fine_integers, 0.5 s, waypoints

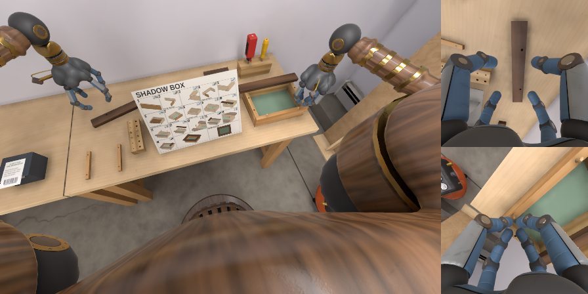R 503 -532 128, 0 0 -100, 100 1 0, 17, tips 0 -18 179, 18 0 178, 0 18 179, -18 0 179. L 744 391 160, -1 0 -100, 46 89 0, 94, tips 0 57 179, 57 0 179, 0 -57 179, -57 0 179. Base. Camera 95 -17 743, 41 -11 -91, -26 -97 0
50289,-53186,12770,-22045,-22342,-21,1691,0,-1844,17907,1777,27,17850,-47,1807,17909,-1793,26,17862,74394,39108,16027,-7343,-30470,29,9418,0,5679,17930,5709,1,17868,21,-5699,17909,-5705,6,17889,0,0,0

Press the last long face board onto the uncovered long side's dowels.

50260,-53145,12712,-22050,-22350,-81,1711,0,-1854,17908,1791,16,17849,-36,1821,17909,-1807,38,17861,76353,37306,8876,-7398,-30584,118,9386,0,5688,17928,5746,2,17861,20,-5667,17904,-5752,5,17883,-3,-3,-4
